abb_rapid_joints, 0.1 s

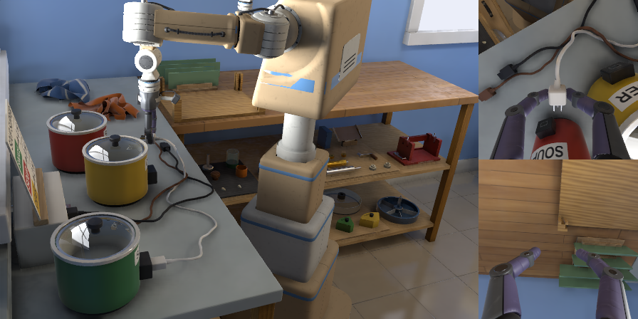R joints 114 47 -126 63 -79 19 54, 450 -512 210, 5 -4 -100, 65 76 0, 58, tips 0 -37 146, 0 37 146. L joints 96 36 -112 104 -71 1 92, 371 270 103, -2 0 -100, -42 91 1, 21, tips 0 18 145, 0 -20 146. Torso joints 587. Base. Camera -420 1415 738, 36 -82 -45, -90 -43 6
T_ROB_R: MoveAbsJ [113.7,47.3,-125.8,62.5,-78.6,18.9,53.6], vmax, fine, tool0;
T_ROB_R: g_MoveTo 57.9;
T_ROB_R: Set_thumb [0.0,-37.3,146.1];
T_ROB_R: Set_index [0.0,37.2,146.4];
T_ROB_L: MoveAbsJ [96.2,36.4,-112.2,104.1,-70.9,1.0,91.7], vmax, fine, tool0;
T_ROB_L: g_MoveTo 21.0;
T_ROB_L: Set_thumb [0.0,17.8,145.3];
T_ROB_L: Set_index [0.0,-19.7,146.2];
Set_torso [587.0];
Set_base [0.0,0.0,0.0];

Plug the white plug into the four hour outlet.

T_ROB_R: MoveAbsJ [113.4,47.3,-125.7,62.6,-78.4,18.8,53.7], vmax, fine, tool0;
T_ROB_R: g_MoveTo 58.1;
T_ROB_R: Set_thumb [0.0,-37.5,146.1];
T_ROB_R: Set_index [0.0,37.0,147.1];
T_ROB_L: MoveAbsJ [97.1,43.5,-114.6,111.5,-70.0,2.8,105.3], vmax, fine, tool0;
T_ROB_L: g_MoveTo 6.3;
T_ROB_L: Set_thumb [0.0,-11.5,129.8];
T_ROB_L: Set_index [0.0,23.0,120.7];
Set_torso [589.0];
Set_base [0.0,-0.2,0.0];
